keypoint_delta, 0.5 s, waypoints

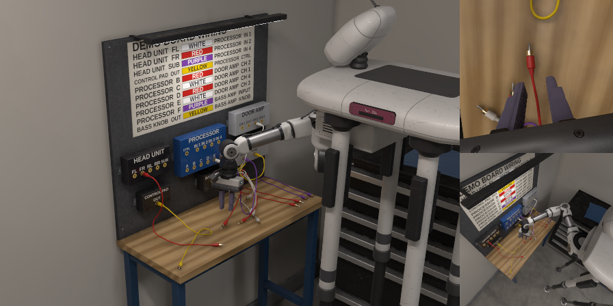R -10 1045 2043, -4 99 -11, -90 1 43, 26. Camera 1117, 0 38 93, 100 0 0

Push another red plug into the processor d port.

R494550471500500508505500516
